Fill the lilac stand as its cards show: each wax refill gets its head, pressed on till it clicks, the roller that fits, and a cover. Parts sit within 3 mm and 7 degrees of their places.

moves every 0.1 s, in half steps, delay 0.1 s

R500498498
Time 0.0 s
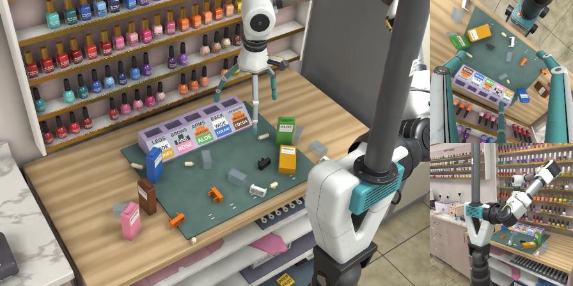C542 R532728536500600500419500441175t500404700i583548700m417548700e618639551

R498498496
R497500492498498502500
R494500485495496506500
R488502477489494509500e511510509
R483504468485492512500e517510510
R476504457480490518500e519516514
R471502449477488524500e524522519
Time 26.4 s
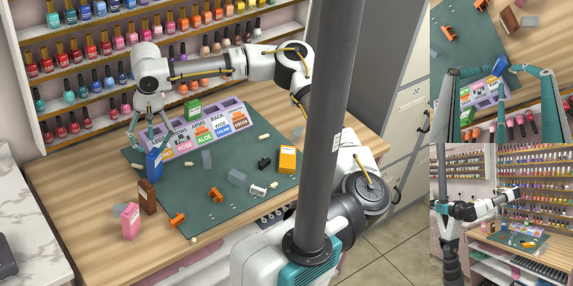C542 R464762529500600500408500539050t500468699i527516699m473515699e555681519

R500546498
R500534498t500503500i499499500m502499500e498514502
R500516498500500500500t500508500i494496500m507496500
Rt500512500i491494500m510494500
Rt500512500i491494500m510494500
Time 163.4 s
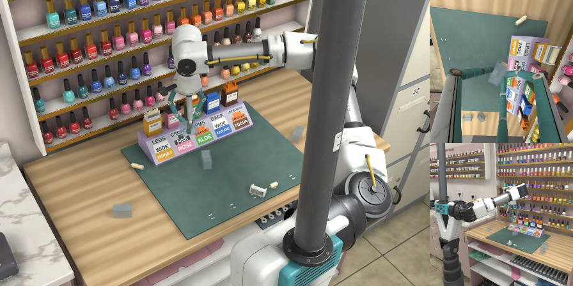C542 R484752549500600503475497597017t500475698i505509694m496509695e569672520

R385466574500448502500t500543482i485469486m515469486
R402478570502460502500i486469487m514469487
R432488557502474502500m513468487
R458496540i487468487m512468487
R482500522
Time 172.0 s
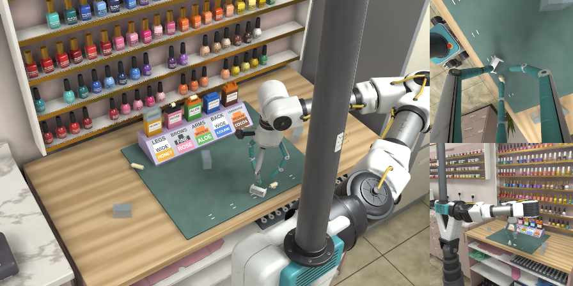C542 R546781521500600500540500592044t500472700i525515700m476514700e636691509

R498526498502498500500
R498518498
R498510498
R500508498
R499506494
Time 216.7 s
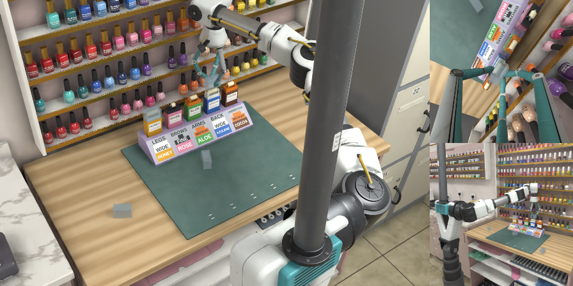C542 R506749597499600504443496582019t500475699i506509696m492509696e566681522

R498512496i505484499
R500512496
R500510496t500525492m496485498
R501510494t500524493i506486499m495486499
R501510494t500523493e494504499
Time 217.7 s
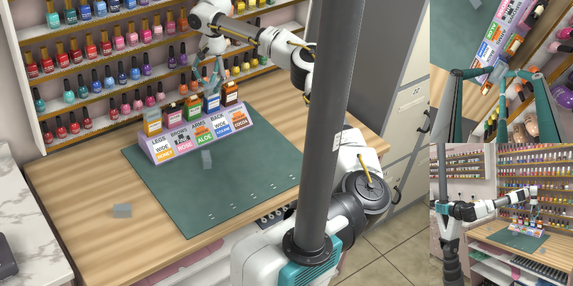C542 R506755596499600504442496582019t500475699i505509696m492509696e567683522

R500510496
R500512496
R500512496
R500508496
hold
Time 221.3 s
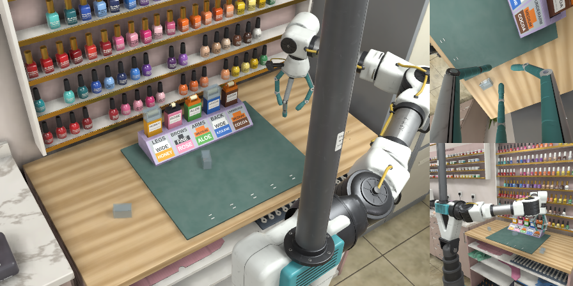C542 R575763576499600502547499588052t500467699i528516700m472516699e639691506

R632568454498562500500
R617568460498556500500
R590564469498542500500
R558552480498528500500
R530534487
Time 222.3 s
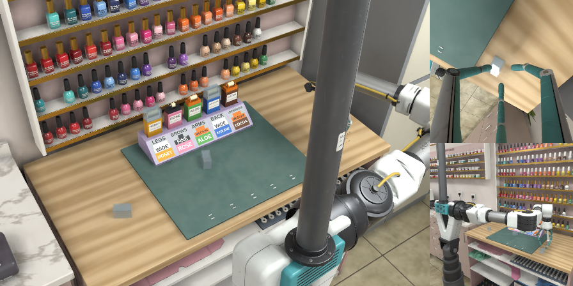C542 R599779568500600501578500563052t500467699i528516700m472516699e654701493

hold
R500506496
R500518496
R502528496
R502530496
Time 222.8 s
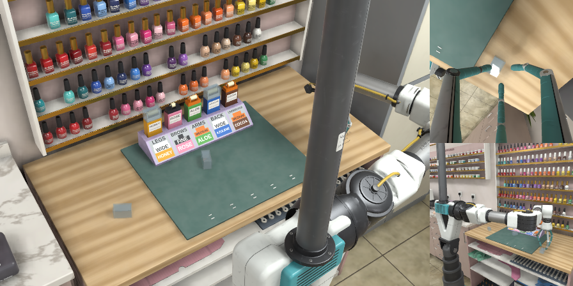C542 R600782568500600500578500563052t500467699i528516700m472516699e654701493

R500524496
R500516496
R498508498
hold
R495502493
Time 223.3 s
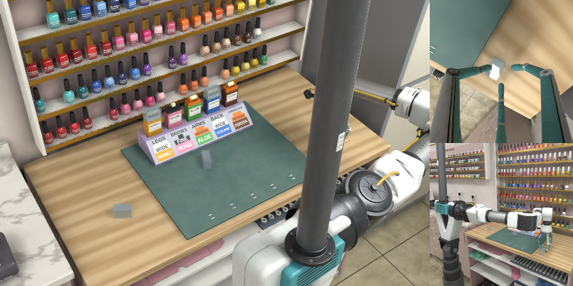C542 R600786568500600500578500563052t500468699i528516700m472516699e654701493

R491502491
R485502486
R486504484
R484506484
R486506484
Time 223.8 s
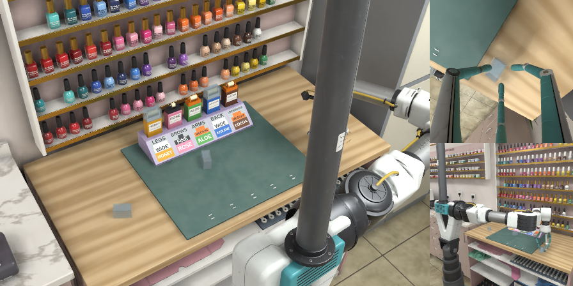C542 R597787566500600500578500563052t500467699i528516700m472516699e654701493

R485506486
R487508487
R487510487
R487508487
R483504486
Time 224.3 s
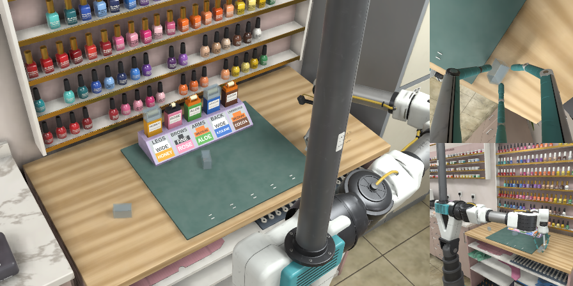C542 R595789563500600500578500563052t500467699i528516700m472516699e654702493

R482498484
R483494486505500494500
R489492489509500489500
hold
hold
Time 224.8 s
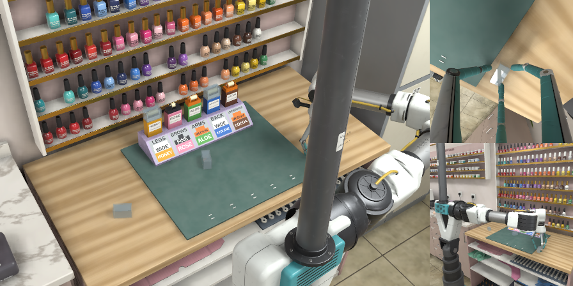C542 R592789561504600504578494563052t500467699i528516700m472516699e654702494

R500496496502500498500
hold
hold
hold
R500498500500498500500t500502500i497498500m503499500
R502498500t500511497i486492496m513493497
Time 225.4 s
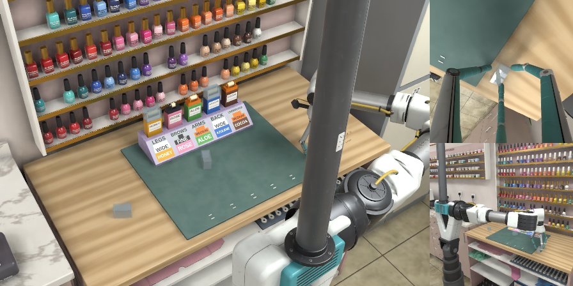C542 R592789561505600505578493563052t500467699i528516700m472516699e654702494

R502498500t500504500i496498500m503498500
Rt500506501i498498501m502499501
Rt500500501i499498501m501499501
Rt500517494i476486491m524486492
Rt500532487i459476480m541476480
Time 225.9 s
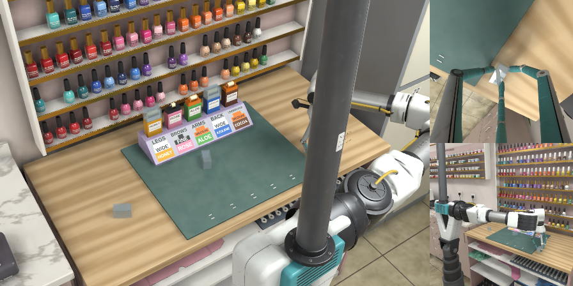C542 R593789562505600505577493563035t500474699i520512699m480512699e654702494

R500494498t500541482i457473475m542473475
R500482498t500542481i475473483m525474483
R496466500500498500500t500542483i475470483m526470483
R477440508500484500500t500540484i476468483m525469483
R454420519498468500500i476467482m525468482
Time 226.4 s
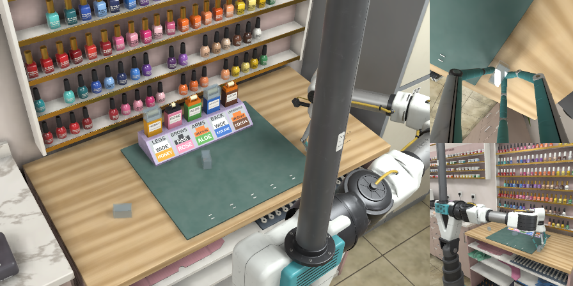C542 R592786562505600505577493564017t500477697i503510695m496510695e653701494

R424406536496448498500t500539484i479468483m522469483
R400404550496434498500t500538486i482469486m519470486
R383408560496424500500t500537486i485470487m516471487e405450578
R377412563496418500500t500537486i487471488m513471488e393448575
R374418567498416502500t500536487i490472490m511472490e382446572
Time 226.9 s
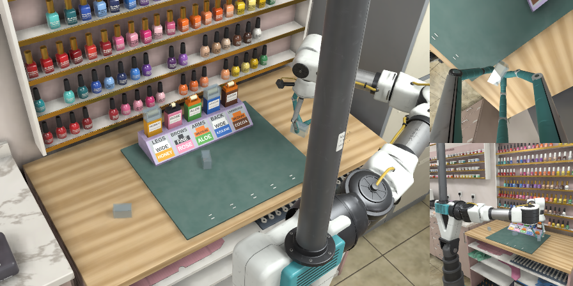C542 R574768572504600504543495590016t500475698i504508695m496508695e637692508

R372424569498416502500t500535487i492472491m509473491
R369430575500418502500i493472491m508473491
R369436577500418502500i494472491m507473491
R369444581500422500500t500538486i493471490m508472490
R372450583500426500500t500539486i471479482m529480482e321478535
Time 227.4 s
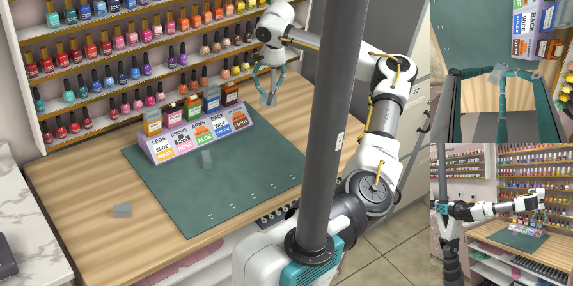C542 R546753588500600503484497599016t500473698i505507695m495507695e607684520

R385462578502438500500t500541485i469479481m530479481e318490525
R404472574502450502500i470478481e316500511
R429486559502466502500t500536487i473478483m527478483e333512500
R453494545502480500500t500534488i475479485m524479485e348518490
R473500525t500532489i477480486m523480486e393516487
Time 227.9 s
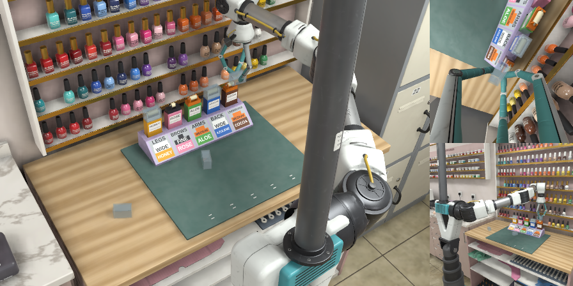C542 R524747604499600501447498585017t500475698i504509695m496509695e570683523

Ri478480487m522481487
Rt500531490i479481488m521481488
Rt500530490m520481488
R503496494502500500500i480481488m520482488
Rt500529491i481482489m519482489
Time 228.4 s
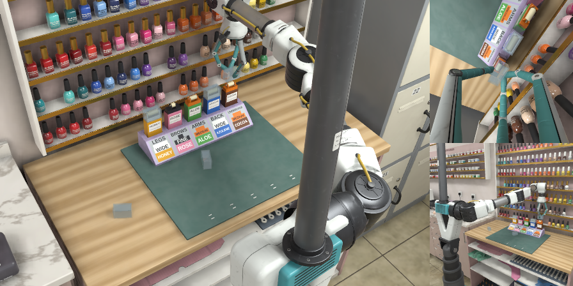C542 R522747607499600502445497583017t500475698i504509695m496509696e564683522

hold
R501498492
R501504492502498500500t500528491i482483489m518483489
R501508494502496502500i482483490m517483490
R503510494502494502500t500527492i483483490
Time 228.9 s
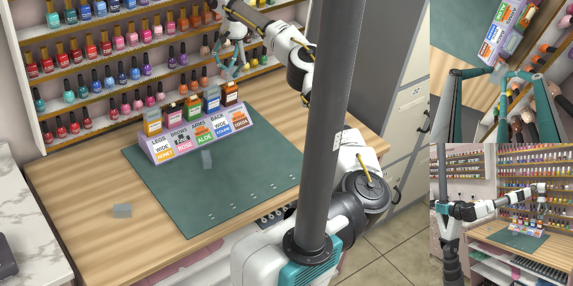C542 R522748607499600503444497583017t500475698i504509695m496509696e566683522

R503512494
R501512494
R501512494
R501510494m516484491
R501510494t500526492i484484491
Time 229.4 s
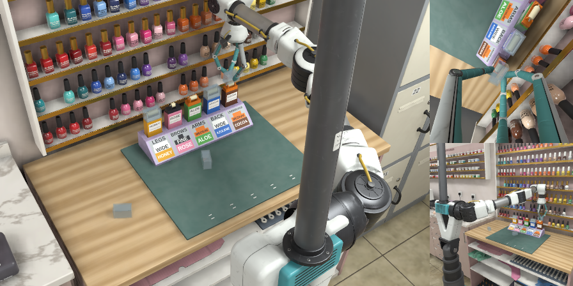C542 R522751607498600503443496582017t500475698i504509695m496509696e568685523

R501512494
R501512492
R501512492i485484491m515485491
R501512494
R501512494t500525492
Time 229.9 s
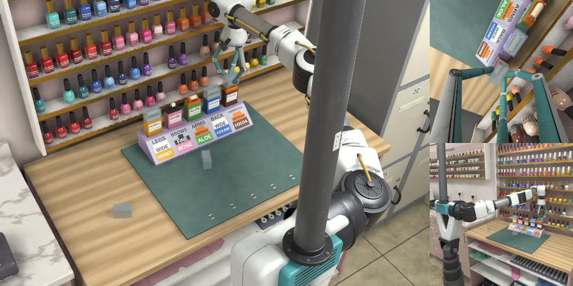C542 R522754607498600503443496582017t500475698i504509695m496509696e569686523

R501512494t500526492
R501510494i484484491m516484491
R501510494
R501512494
R501512494
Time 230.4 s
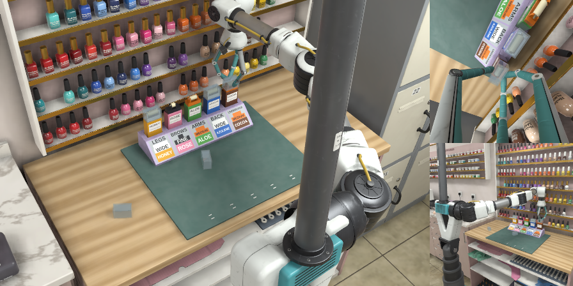C542 R522757607498600503443496582017t500475698i504509696m496509696e570688523

R501510494
R501506494
hold
hold
R500498496
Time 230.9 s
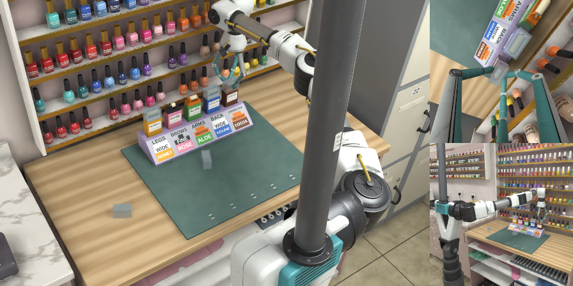C542 R522758607498600503443496582017t500475698i504509695m496509696e570688524

hold
hold
R501498494
hold
hold
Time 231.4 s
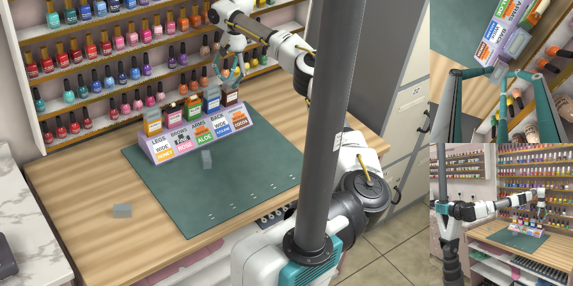C542 R522758607498600503443496582017t500475698i504509695m496509696e570688523

hold
Ri485484491m515484491
Rt500525493i486485492m514485492
Rt500512497i494493496m506493496
Rt500499500i501500500m499500500
Ri502500500m498500500
Rt500499500i503500500m497500500
Rt500499500i503500500m497500500
Rt500497500i503501500m497501500
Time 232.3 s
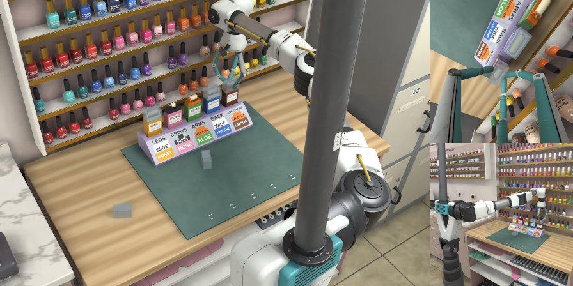C542 R522758607498600503443496582022t500473699i506511695m493511696e570688524

Rt500490500i517506502m483506502
Rt500491501i519506503m482506503
Rt500496501i515504503m486504503
Rt500501501
R501488494t500503500i502500501m498500501
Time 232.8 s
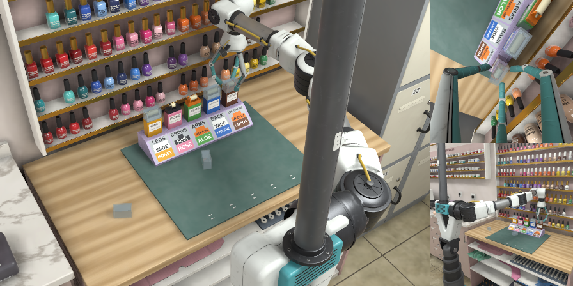C542 R522758607498600503443496582053t500463700i526517699m474517699e570688524

R501478494t500504500
R501456494m499500500
R501434494
R496428479500492500500
R489440457500480500500
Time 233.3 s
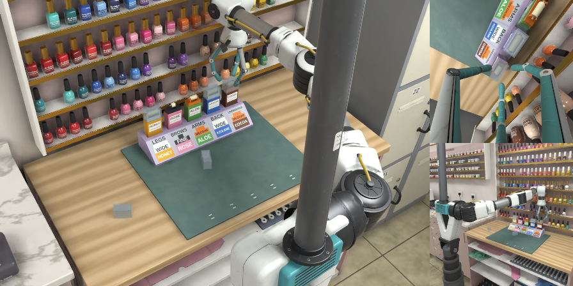C542 R522751607498600503442496582052t500468700i528517700m472517699e569685523

R478470423500462500500
R471496392500448500500e598490502
R464522369500436500500e599502500
R459540357500430502500e587510499
R455554352498426502500e566522499
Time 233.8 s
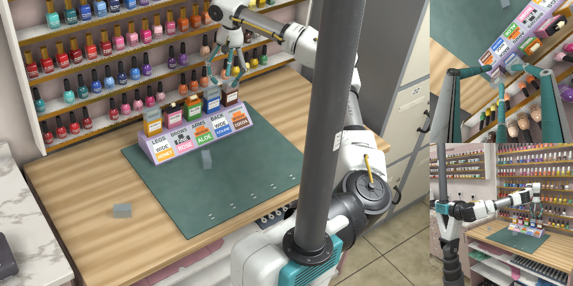C542 R516748589497600503419495559052t500468700i528517700m472517699e588682523

R455564354498426504500e552528500
R455570356498426504500e540534500
R457576361500430504500e528532501
R461580373500436504500
R467584390500444502500
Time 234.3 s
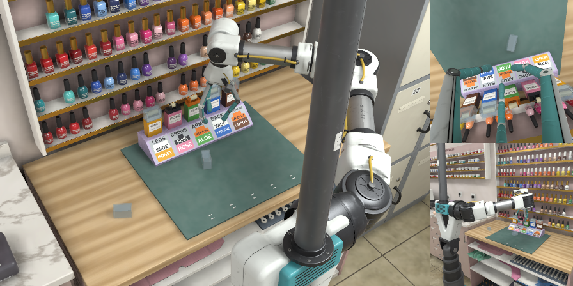C542 R507763559494600501401494509052t500468700i528517700m472517699e597688523

R477574417500458502500
R486560446500474502500
R491538473500486502500
R497520488
hold
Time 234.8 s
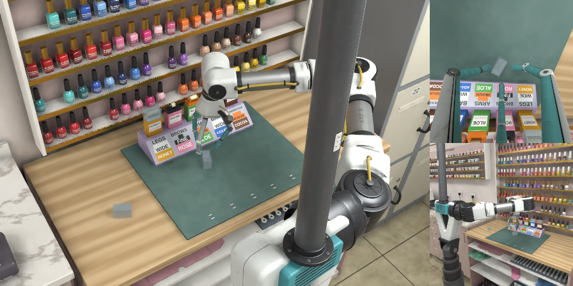C542 R503777545493600500402493484052t500468700i528517700m472517699e597693524

hold
hold
R500512500
R500526500498500498500
R500540500
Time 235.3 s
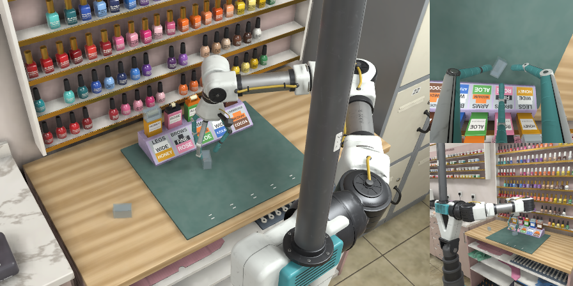C542 R503779545493600499402493484052t500468700i528517700m472517699e597695524

R498542498e494514501
R500536498
R500524498t500503500i498498500m502498500
R500512498t500509500i493495500m507495500
R498504498t500507500i494496500m506496500
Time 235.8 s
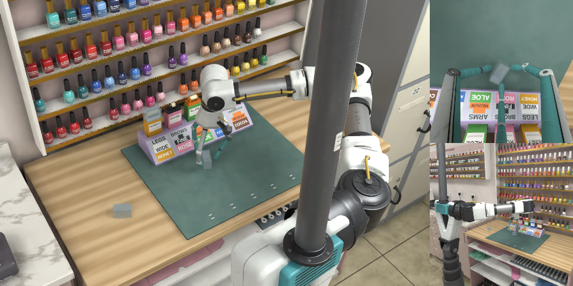C542 R503787545493600498402493484044t500472700i525514700m475514699e596697524

Rt500511497i486492496m513492496
Rt500525491i470482487m530482487
Rt500538484i455473476m545473476
R500496496t500541481i461472477m539472477
R500484496t500542481i477473485m523473485
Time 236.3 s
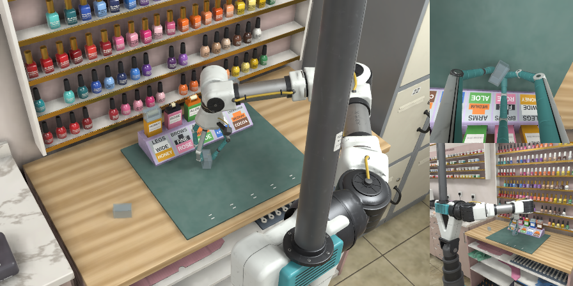C542 R503787545493600498402493484018t500478698i503511694m496511694e596697524

R500468500500502500500t500537484i472475482m528475482
R499440508500514500500t500536485i473475482
R498414522500528498500t500536486
R493392544498554496500t500535486i473475483m527475483e484458498
R489380565498576496500i474475483e468448499
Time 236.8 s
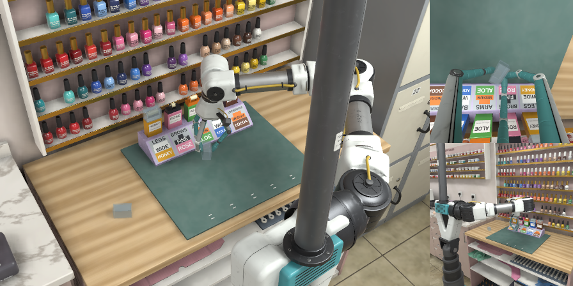C542 R503774549494600499400494498018t500478698i503511694m496511694e595692524

R485382583498592496500e452446499
R482388595498600496500i474476483m526476483e440454498
R475400604498600496500t500534487e416460497
R468412611500598496500e394468495
R462436611502582496500e380476489
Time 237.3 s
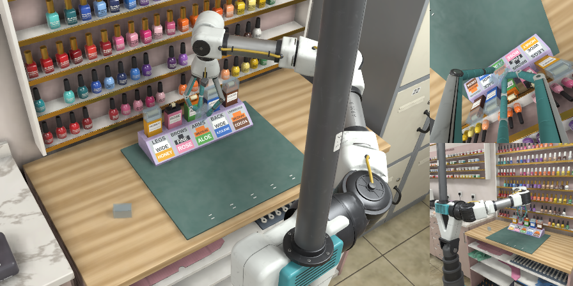C542 R498752570497600501423497564018t500478698i503511694m496511694e581682523

R459458600502564498500
R466480577502540500500
R474494552
R487500527
R495498510504502500500
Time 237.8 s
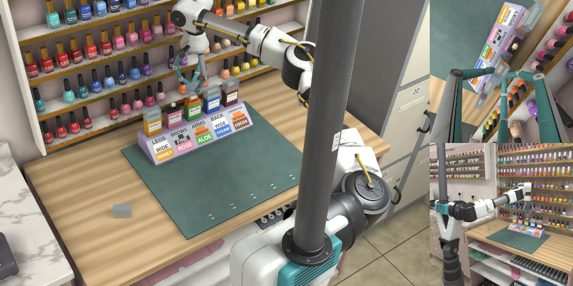C542 R491747586498600501446498584018t500478698i503511694m496511694e560681520

hold
hold
hold
hold
R500500496
R501504494
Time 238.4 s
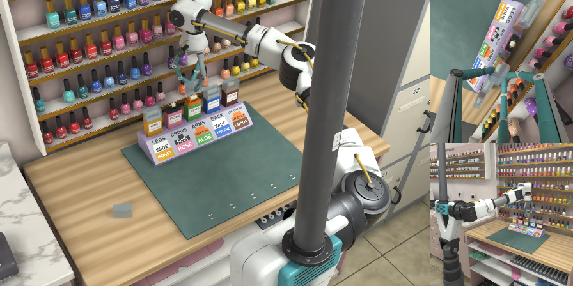C542 R491747587498600503446497584018t500478698i503511694m496511694e560681520

R501508494500500498500t500533488m526475483
R501512494
R501512494
R501512494i475477485m525477485
R500512496t500533488i476477485
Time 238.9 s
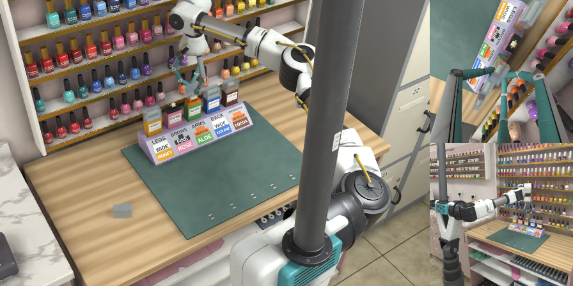C542 R491750586499600503446497584018t500478698i503511694m496511694e560683521

R500512496t500532488
R500512496m524477485
R500510496
R500510496t500532489
R500510496
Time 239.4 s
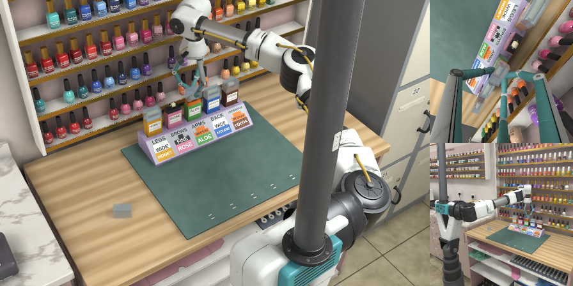C542 R492753586499600503446497584018t500478698i503511694m496511694e561684521

R500512496
R500512496
R500512496i477478486
R500512496t500531489m524478486
R500512496m523478486
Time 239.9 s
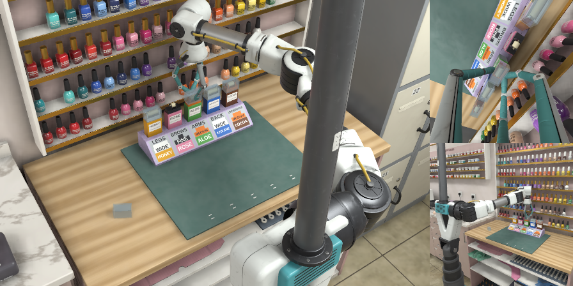C542 R491756586499600503446497584018t500477698i504511694m496511694e561686522

R500512496
R500510496
R500508496
hold
hold
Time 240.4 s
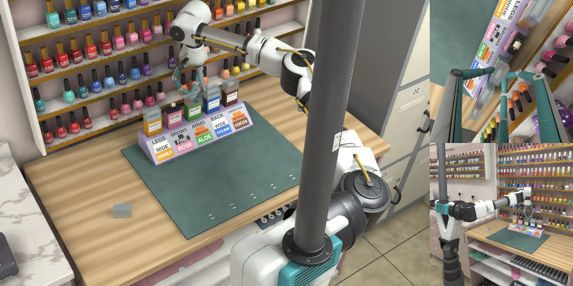C542 R492758586499600503446497584018t500477698i504511694m496511694e561687522

hold
R500498496
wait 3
R500498496
hold
hold
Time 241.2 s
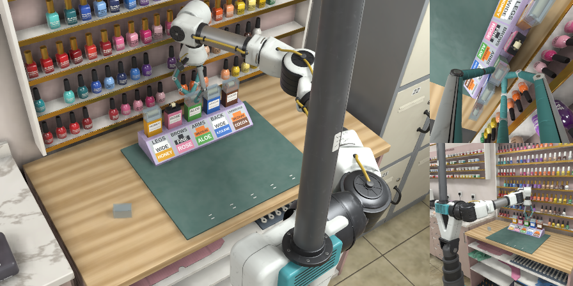C542 R492758586499600503446497584018t500477698i504511694m496511694e561687522

Ri478478486m522478486
Rt500522494i484484491m516484491
Rt500506499i497495498m503495498
Rt500499500i502500500m498500500
Ri503501500m497501500
Rt500499499i503501500m497501500
Rt500499499i503501500m497501500
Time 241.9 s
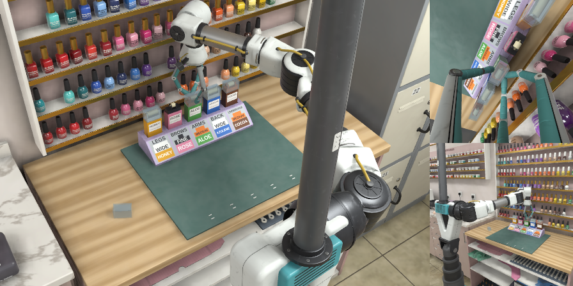C542 R492758586499600502446497584023t500474698i506513694m493512694e561687522

Rt500494500i510503502m489503502
R500496496t500490501i517504504m483504504
Rt500493502i516503504m485503504
Rt500499501i511501502m490501502
R500494496t500503500i505500501m495500501
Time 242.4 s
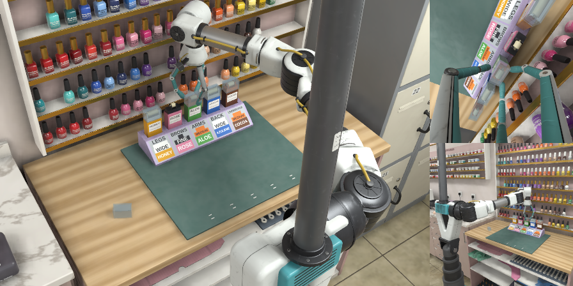C542 R492758586499600503446497584051t500466699i526516699m474516698e562687522

R500484496t500502500
R500468496i501500501
R499444494
R495430487
R484436464502504500500
